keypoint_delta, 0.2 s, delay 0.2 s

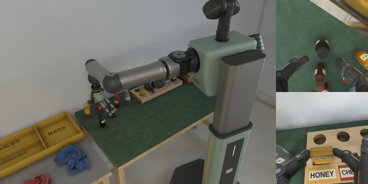R -18 985 1486, -46 58 67, 84 3 55, 39, tips 0 -30 145, 23 84 143, 0 27 146, -23 77 146. L -293 946 1199, -1 100 0, -87 0 49, 51, tips 0 35 145, 23 -101 131, 0 -33 147, -23 -103 129. Base. Camera 1083, -3 57 82, 100 6 0

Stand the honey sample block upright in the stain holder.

R498501499512501508487499493t500516496i500505496m500478493r500500500 L500500500496500502504500498t500500501i500498497m500500500r500500500 B500500500
